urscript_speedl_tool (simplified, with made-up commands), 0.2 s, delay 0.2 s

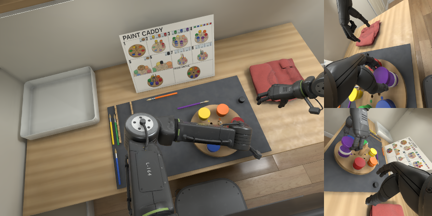R 363 743 323, 0 100 0, -96 0 29, 66, tips 12 0 105, 20 79 105, 5 79 105, -8 34 55, -18 33 50. L 226 779 197, -10 99 -13, -58 -17 -79, 46, tips 13 -10 105, 20 -68 105, 4 -69 105, -9 -36 47, -18 -35 42. Base. Camera 894, -8 91 40, 100 9 0

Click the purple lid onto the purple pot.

right: speedl(in_tool([0.000, 0.000, 0.000, 0.00, 0.00, 0.00]), a=5)
right: rq_move(45)
right: set_thumb([0.000, 0.000, 0.000])
right: set_index([0.000, 0.000, 0.000])
right: set_middle([0.000, 0.000, 0.000])
right: set_ring([0.000, 0.000, 0.000])
right: set_little([0.000, 0.000, 0.000])
left: speedl(in_tool([0.000, -0.001, 0.013, 0.00, 0.00, 0.00]), a=5)
left: rq_move(157)
left: set_thumb([0.000, 0.000, 0.000])
left: set_index([0.000, 0.000, 0.000])
left: set_middle([0.000, 0.000, 0.000])
left: set_ring([0.000, 0.000, 0.000])
left: set_little([0.000, 0.000, 0.000])
set_base([0.000, 0.000, 0.00])
